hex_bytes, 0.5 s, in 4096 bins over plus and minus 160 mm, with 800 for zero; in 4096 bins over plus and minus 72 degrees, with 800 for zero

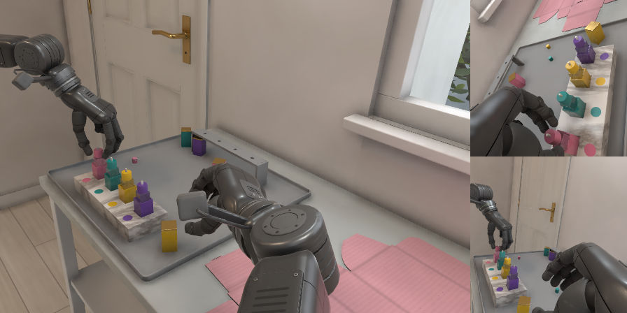R -40 314 461, -54 70 47, 10 -50 86, 36, tips 15 21 124, 21 72 125, 4 72 125, -12 73 122, -28 75 109. L -277 375 758, -1 100 0, -100 -1 9, 24, tips 16 -27 125, 24 -66 125, 6 -66 125, -10 -40 61, -22 -40 56. Base. Camera 472, 2 44 90, 100 -5 0

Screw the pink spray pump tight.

8008008008008008009E58008008008008008008008008008008008008008008008038027FD8037FE273BF18008008008008008008008008008028098247FA7FE80E800800800
